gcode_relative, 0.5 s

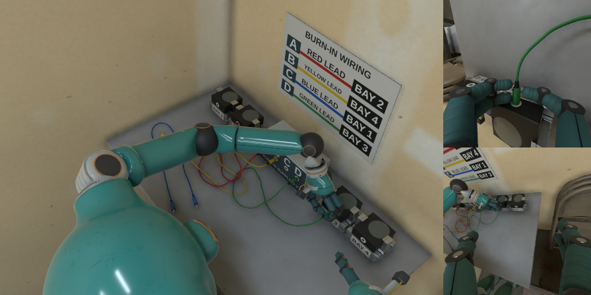R 359 -314 301, 63 38 -68, 25 -93 -28, 126, tips 0 -75 146, 12 74 147, -12 74 147. L 557 -54 50, -1 -48 -88, 3 88 -48, 13, tips 0 16 129, 12 -14 130, -12 -15 131. Base. Camera -119 -468 1148, 40 55 -74, 81 -59 0

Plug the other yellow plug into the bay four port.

T2 G91 G1 X-3.6 Y9.2 Z12.7 A0.2 B-0.1 C1.0 S17.2
T2 M100 (index) 0.0 0.9 -0.2
